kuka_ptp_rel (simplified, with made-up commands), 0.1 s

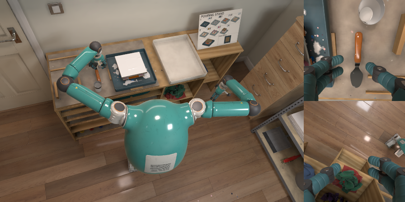R joints 120 126 -124 116 93 -65 -125, 303 -528 39, 1 1 -100, -71 70 0, 48, tips 0 -33 145, 12 32 146, -12 32 146. L joints 97 88 -67 103 -83 88 139, 505 354 167, 9 1 -100, -19 98 0, 39, tips 0 29 145, 12 -27 146, -12 -27 146. Torso joints 424. Base. Camera -438 237 1476, 44 -16 -88, -11 -99 13

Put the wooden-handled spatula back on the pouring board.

R: GRIP(47.9)
L: PTP_REL {A1 0.07, A2 1.04, A3 0.84, A4 4.05, A5 1.70, A6 0.85, A7 0.48}
L: GRIP(38.8)
